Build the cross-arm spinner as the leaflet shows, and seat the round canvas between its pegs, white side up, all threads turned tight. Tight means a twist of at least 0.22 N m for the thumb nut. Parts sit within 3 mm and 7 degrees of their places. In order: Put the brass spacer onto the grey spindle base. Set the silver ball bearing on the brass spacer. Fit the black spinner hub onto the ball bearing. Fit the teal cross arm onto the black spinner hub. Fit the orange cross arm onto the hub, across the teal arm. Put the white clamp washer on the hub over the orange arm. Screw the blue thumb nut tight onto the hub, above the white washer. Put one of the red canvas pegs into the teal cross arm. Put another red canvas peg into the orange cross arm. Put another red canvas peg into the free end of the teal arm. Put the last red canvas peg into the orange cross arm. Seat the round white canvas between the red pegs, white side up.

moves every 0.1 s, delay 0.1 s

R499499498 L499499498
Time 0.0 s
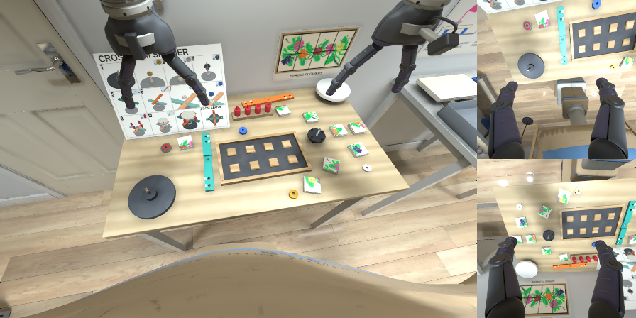C558 R571561338500600500400500494126t500426646i500574647e597485289 L467560326500600500600500507126t500575646i500426647e430483283

hold
hold
R499498499
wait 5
R499500498t500501500i500499500
R497504496500502500500t500512500i500488500
R494511492500504500500
R491521488500507500500t500511499i500489499
R488530484500509500500t500507499i500490499
R484537480501512500500t500506500i500489500
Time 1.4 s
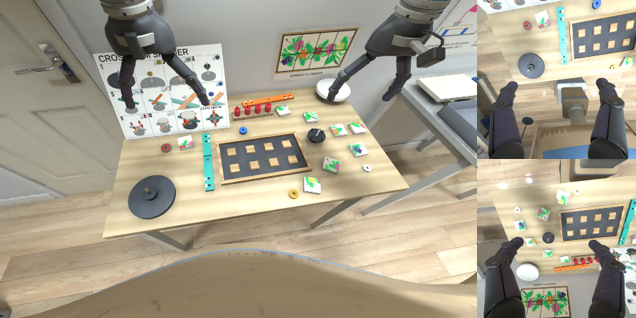C558 R569568335500600500400500501105t500439646i500561647e600489291 L467560326500600500600500507126t500575646i500426647e430483283

R482542478501514500500t500506500i500488500 L499499499
R480547476500515500500t500506500i500488499e502521515
R481546476500515501500t500507500i500488495
R481546476500515501500t500507500i500488490
R481546476500515501500t500508500i500487485
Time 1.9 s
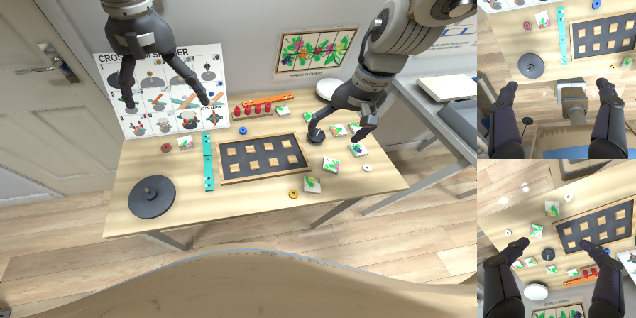C558 R560591324500600500403500525077t500448646i500542644e601500298 L467560326500600500600500507126t500575646i500426647e430483283

R480547476500515500500t500508497i500489488
R481545476500515500500t500508494i500496493
R483541478500514501500t500508491i500497498e482529517
R485537480501512501500t500512487e483526514
R489533484501509500500t500514494i500491497
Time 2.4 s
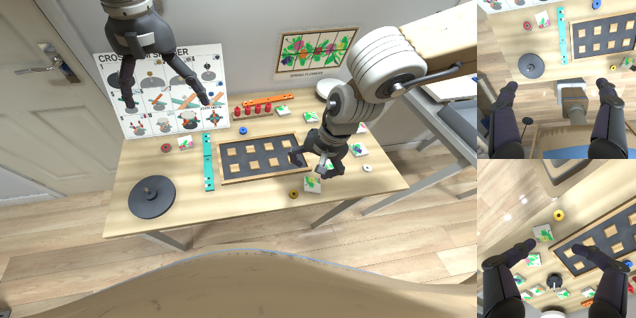C558 R551615313500600500413500549052t500461639i500530631e593515308 L467560326500600500600500507126t500575646i500426647e430483283

R492527489500506500500t500499500i500499500
R496520495t500498499
R499515497t500498495
R500507498t500503495
Rt500503499i500497499
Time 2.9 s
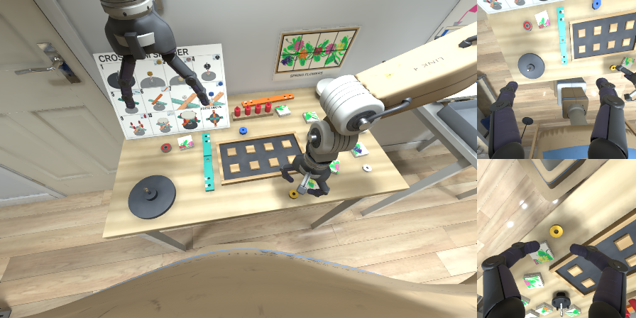C558 R548627309500600500417500555044t500468631i500528631e590523310 L467560326500600500600500507126t500575646i500426647e430483283

Rt500508499i500486494
Rt500502499i500501500
Rt500500499
hold
R499498499
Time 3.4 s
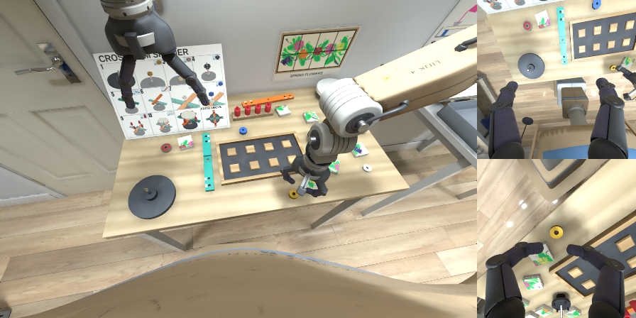C558 R548627309500600500417500555039t500471630i500527630e590523310 L467560326500600500600500507126t500575646i500426647e430483283

R499497499
hold
hold
hold
R500503498
R500507498
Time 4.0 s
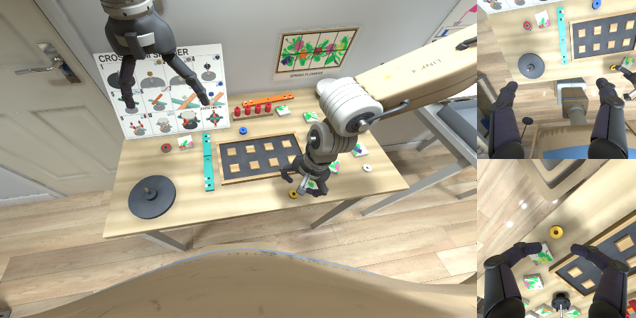C558 R548627309500600500417500555042t500470630i500529630e590523310 L467560326500600500600500507126t500575646i500426647e430483283

R499509499
R499509500
R500510499e502515501
R500510499e505517501
R500510499
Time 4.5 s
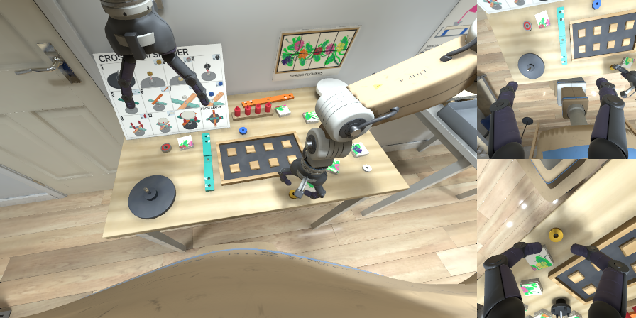C558 R548633309500600500417500555042t500470630i500529630e590530311 L467560326500600500600500507126t500575646i500426647e430483283

R500510499501501500500
R500510499
R500509499
R500509499
R499510499
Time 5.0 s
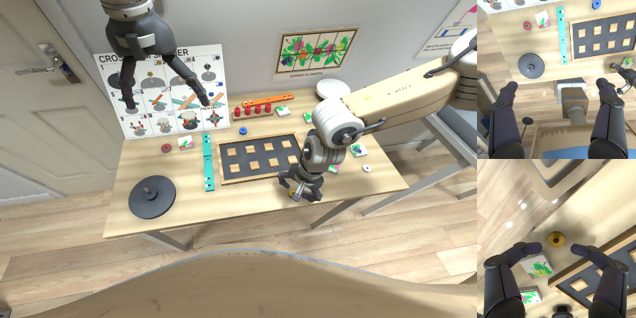C558 R548639309500600500417500556042t500470630i500529630e590535311 L467560326500600500600500507126t500575646i500426647e430483283

R499510499
R500509499
R500509499
R500508499
R499505499
